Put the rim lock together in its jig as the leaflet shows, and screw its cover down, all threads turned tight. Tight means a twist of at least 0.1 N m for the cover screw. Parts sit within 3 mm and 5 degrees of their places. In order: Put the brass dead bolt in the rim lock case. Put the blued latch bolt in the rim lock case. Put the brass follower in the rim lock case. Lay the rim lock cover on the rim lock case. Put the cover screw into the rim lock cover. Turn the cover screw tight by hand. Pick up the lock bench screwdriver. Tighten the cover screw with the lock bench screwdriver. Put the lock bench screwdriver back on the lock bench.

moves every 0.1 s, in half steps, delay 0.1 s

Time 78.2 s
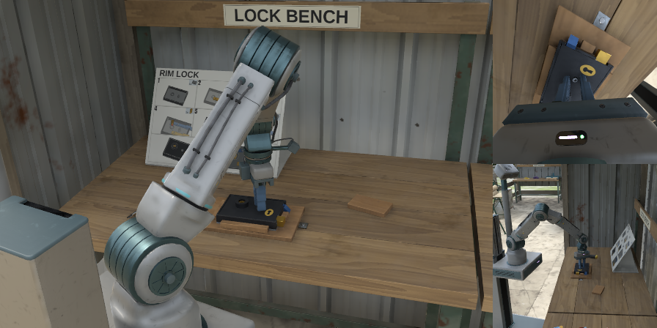C526 R502678553500600500529500404019e505566483

R497500499500434500500
R500500500500464500500
hold
R500500500500498500500
hold
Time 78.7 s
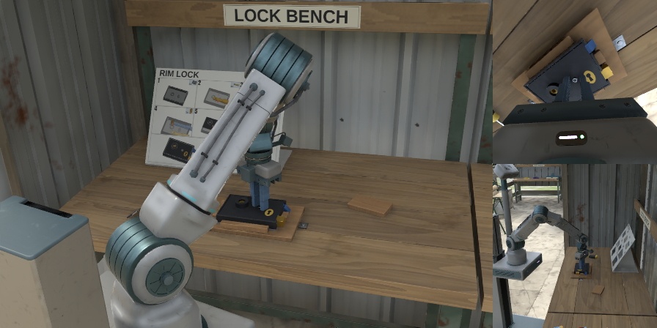C526 R502678553500600500565500424019e510569482

hold
R500500500500516500481
R500500500500534500500e496496500
R500500500500556500500
R500500500500576500500
R500500500500594500500
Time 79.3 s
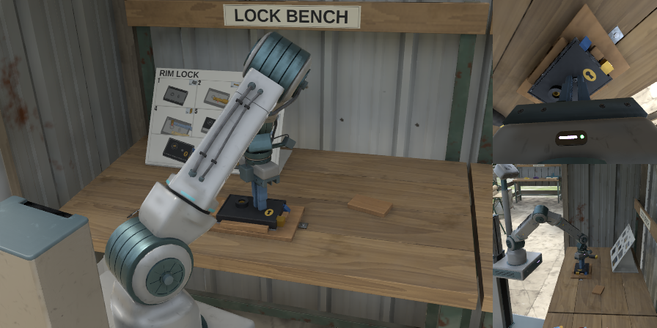C526 R502678553500600500540500408009e507567483

R500500500500606500500
R500500500499610498500
R500500500499612498500
R502500499499612498500
R502500499499614498500
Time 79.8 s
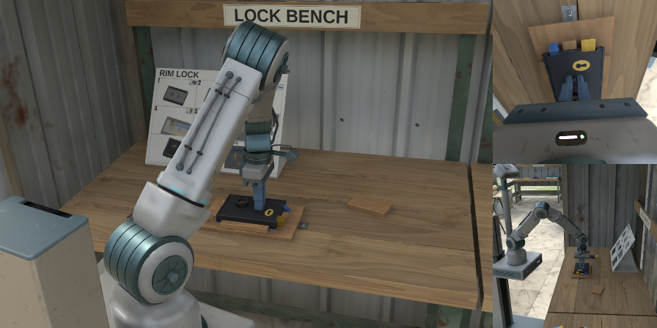C526 R502678553500600500457500409009e500563485

R502500499499612498500
R502500499499612498500
R502500499499612498500
R501500497499612498500
R499500498499612498500
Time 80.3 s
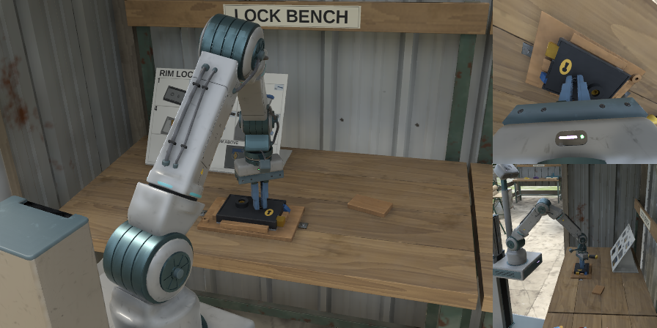C526 R502678553500600500400500498009e488560490

R499500498499612498500
R499500498499614498500
R501500497499614498500e472498511
R501500497499612498500
R501500497500612500500
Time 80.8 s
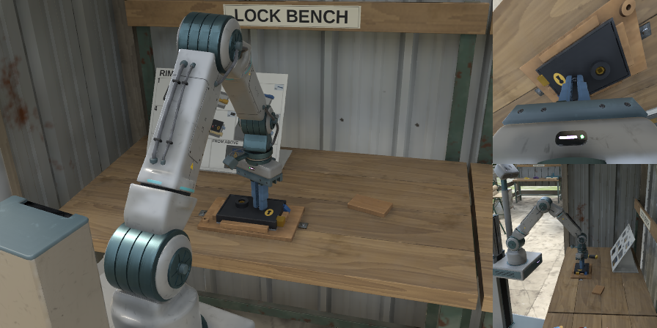C526 R502678553500600500437500578009e481559493

R500500500500612500500
R500500500499612498500
R500500500499612498500
R500500500499612498500
R502500499500612500500
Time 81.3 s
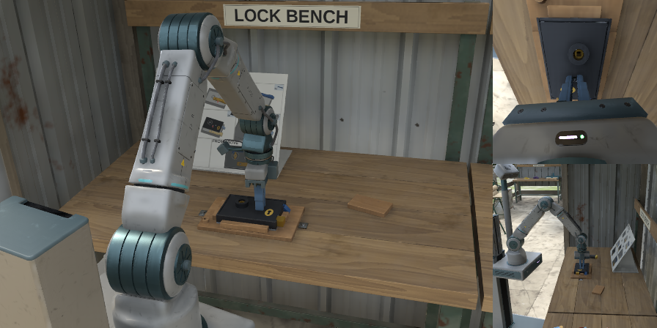C526 R502678553500600500541500591009e470559497

R502500499500608500500
R502500499499590498500
R502500499499566498500
R502500499500536500500
R502498499500514500500
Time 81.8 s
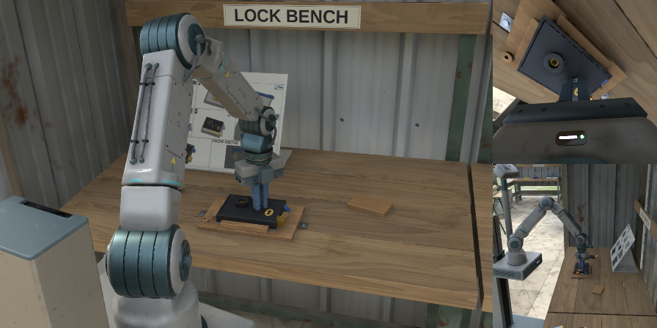C526 R502678553500600500592500540009e464561500

hold
hold
R500498500500484500510
R500500500500466500500
R500500500500444500500
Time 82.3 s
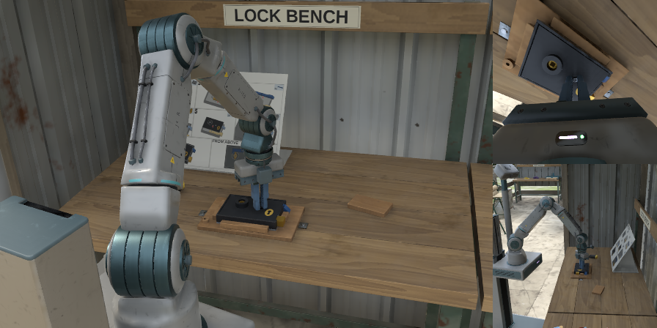C526 R502678553500600500592500540019e465560499

R500500500500424500500
R500498500500406500500
R500500500500394500500
R500500500501388502500
R500500500501388502500
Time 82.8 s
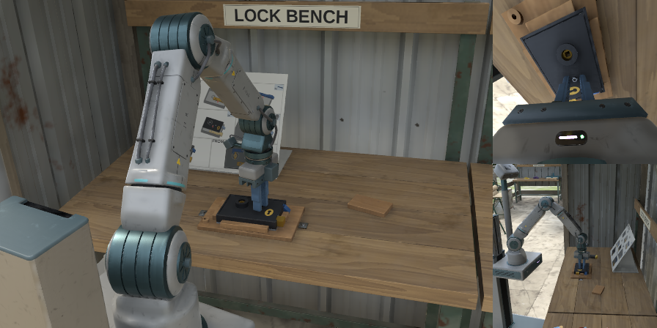C526 R502678553501600500537500593019e472559496

R500500500500388500500
R499500498500388500500
R500500500498388501500
R500500500499388503500e543502483
R500500500501388502500
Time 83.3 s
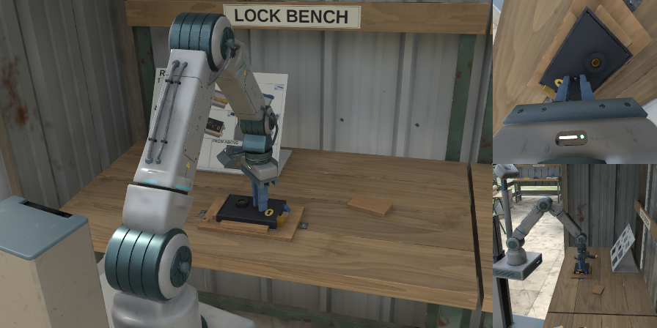C526 R502678553500600500442501581019e481559493

R499500498501388502500
R500500500500388500500
R500500500500388500500
R500500500500386500500
R500500500500386500500
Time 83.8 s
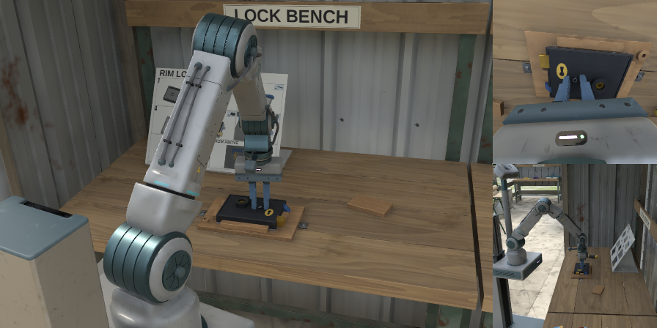C526 R502678553500600500400500495019e490560489

R500500500500388500500
R500500500498388501500
R499500498499388503500
R500500500501388502500
R500500500501388502500
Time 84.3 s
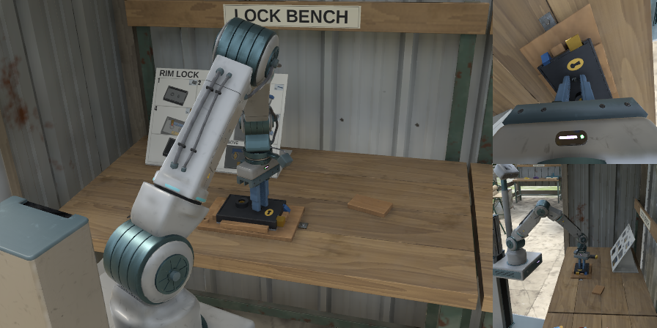C526 R502678553500600500443500418019e498563486

R500500500500388500500e542520486
R500500500500388500500
R500500500500392500500
R500500500501410502500
R500500500501434502500
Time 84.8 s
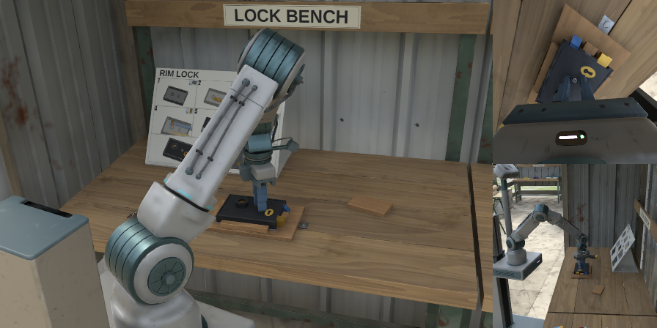C526 R502678553501600500545500411019e509568482

R500500500500464500500
hold
R498500501500498500500
hold
hold
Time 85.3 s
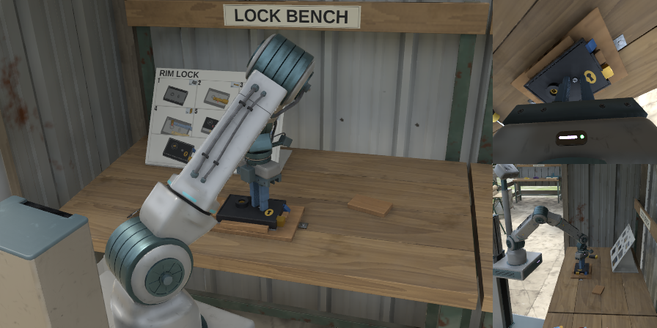C526 R502678553500600500564500424019e511569481

R500500500500516500481
R500500500500534500500
R500500500500556500500
R500500500500574500500
R500500500499594498500
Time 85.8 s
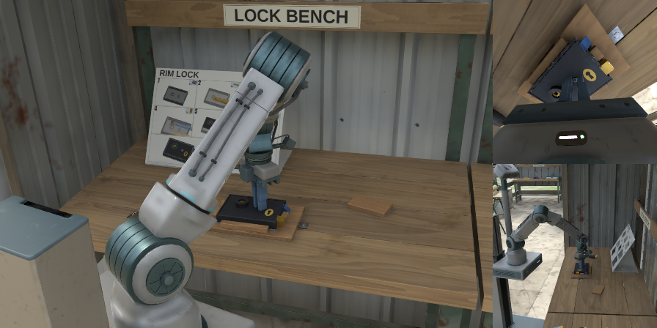C526 R502678553500600500546500411009e509568482

R500500500499606498500
R500500500499612498500
R500500500500612500500
R500500500500612500500
R502500499499612498500
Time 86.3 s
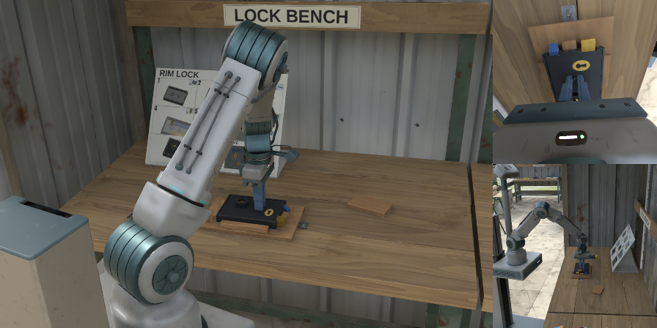C526 R502678553500600500448500414009e497562486

R502500499499612498500e467490511
R502500499499612498500
R502500499500612500500
R500500500499614498500
R500500500499614498500
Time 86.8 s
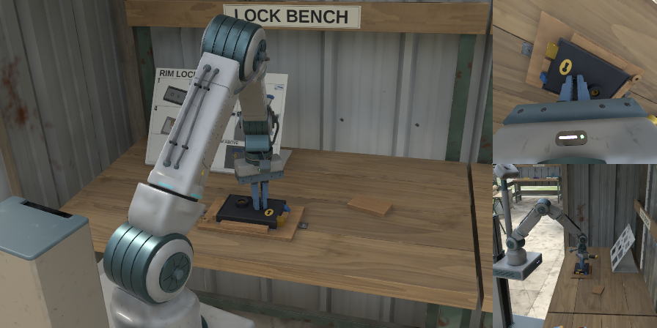C526 R502679553500600500400500497009e488560490

R499500498499612498500
R499500498500612500500
R502500499500612500500
R502500499499612498500
R502500499499612498500
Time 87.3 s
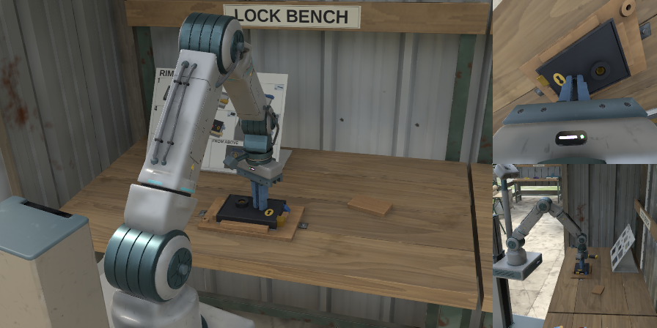C526 R502679553500600500437500577009e481559493

R502500499499612498500
R500500500499612498500
R500500500499612498500
R500500500499612498500
R502500499499612498500
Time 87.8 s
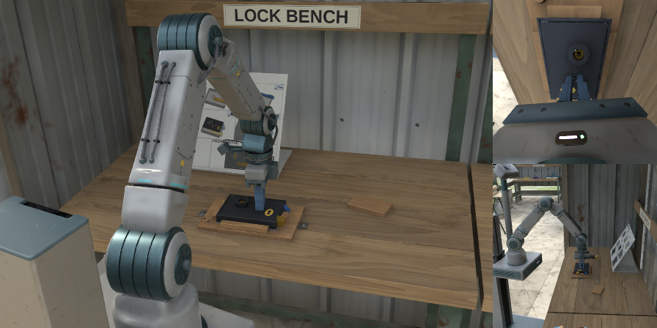C526 R502679553500600500540500591009e470560497

R502500499500610500500e472504511
R502500499500590500500
R502498499499566498500
R502498499499538498500
hold
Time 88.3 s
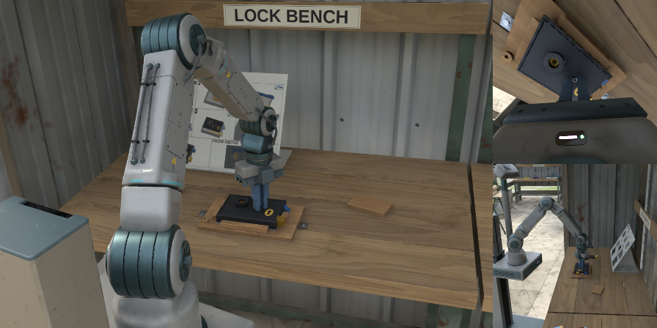C526 R502679553500600500592500540009e465561499

hold
R501498502502500499515
hold
R500500500500500500500
hold
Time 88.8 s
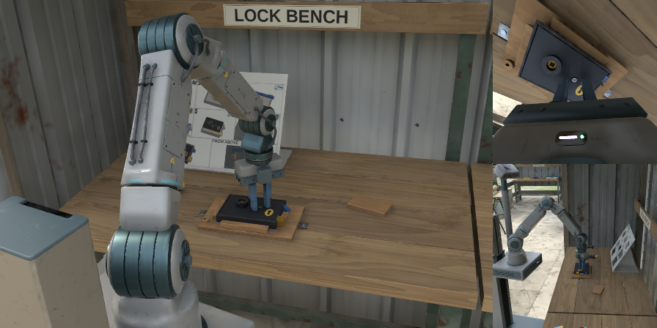C526 R502678553500600500594500534024e464561500

hold
hold
R500498500
R500490500
R500480500500498500500
R493466504500492500500
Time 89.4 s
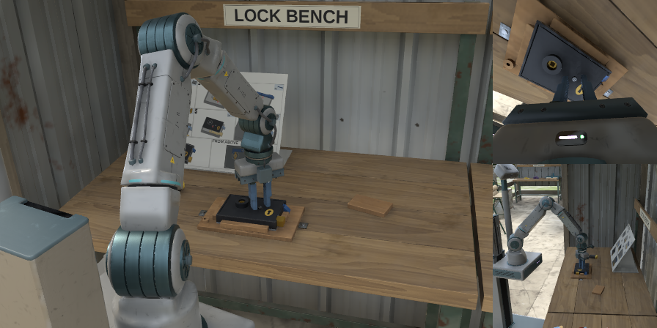C526 R502677553500600500594500534024e464560499

R482458510499484498540
R464460522497466499500
R448470531496450497500
R436482542496436497500
R425492546495428496500
